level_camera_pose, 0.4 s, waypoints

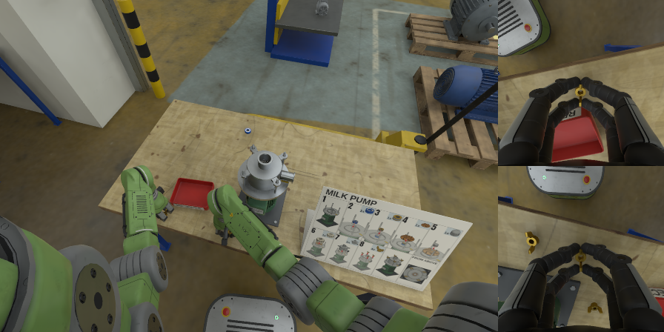R -70 859 290, 1 100 -1, -100 1 3, 0, tips 19 -8 146, 18 8 147, -18 7 146, -18 -9 146. L -334 861 359, 1 100 0, -86 1 50, 0, tips 18 7 147, 18 -8 146, -18 -8 147, -18 7 146. Base. Head 6 56. Camera 1644, 0 83 56, 100 0 0
R482715322501600499400501503000t500500500i500500500m500500500r500500500 L416715340501600500414501550000t500500500i500500500m500500500r500500500 B500500500 E500500

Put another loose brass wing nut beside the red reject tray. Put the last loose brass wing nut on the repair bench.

R482721323500600500400500502000t500506497i500490496m500493497r500509496 L416721339500600500415500552000t500494497i500510496m500509496r500493497
